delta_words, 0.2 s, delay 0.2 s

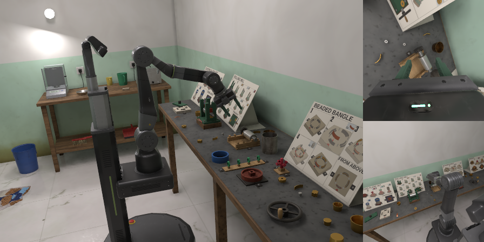R 247 517 1659, 53 84 13, 85 -51 -15, 64. Base. Camera 688, -2 32 95, 100 8 0

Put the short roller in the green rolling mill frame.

R right 21 down 33 near 49 tipnear 7 ccw 12 tipright 4 B500500500
